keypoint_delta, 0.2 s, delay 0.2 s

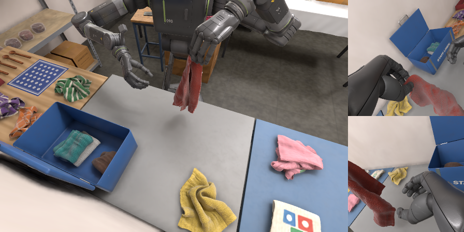R -113 492 509, 86 47 -22, -25 0 -97, 34, tips 15 22 125, 21 71 125, 4 72 126, -12 72 122, -27 74 109. L 74 327 433, -23 97 -9, 78 24 58, 1, tips 21 -43 122, 20 -61 126, 4 -56 125, -12 -53 121, -28 -55 109. Base. Camera 1514, 0 84 54, 100 0 0

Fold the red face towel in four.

R500500500501500505499500496t500500500i500499500m500500500l500500500 L498503507492498500495499513t497488495i500513496m501504499r500501500l500501500 B500500500
